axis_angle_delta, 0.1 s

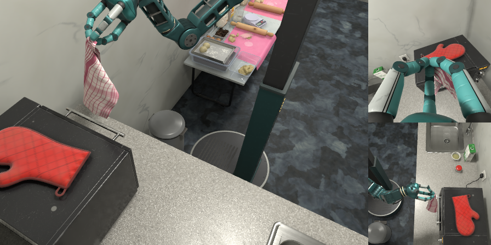R 293 606 1446, 9 94 -32, 68 -29 -67, 1, tips 0 -9 152, 8 4 153, -8 4 153. Camera -203 1060 1872, 29 -57 -77, -88 -48 2

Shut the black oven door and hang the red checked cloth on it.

position: 1.8 1.9 0.5; rotation: 0.99 -0.13 0.00 3.2; gripper: 2.9; thumb: 0.0 2.5 -1.6; index: -3.0 -1.8 -2.6; middle: 3.0 -1.7 -2.5
